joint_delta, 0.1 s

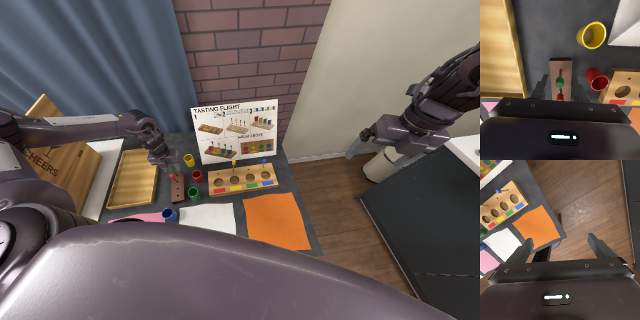R joints -29 135 37 114 -71 34 146, 438 -264 406, 0 0 -100, 0 -100 0, 110. L joints 89 71 -122 94 -57 -2 -46, 412 422 105, 0 0 -100, 36 -93 0, 45. Torso joints 856. Base. Camera 124 19 754, 53 14 -84, 25 -97 0

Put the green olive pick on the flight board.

R501499500502499500501500 L491496499496511497500500 B500500500
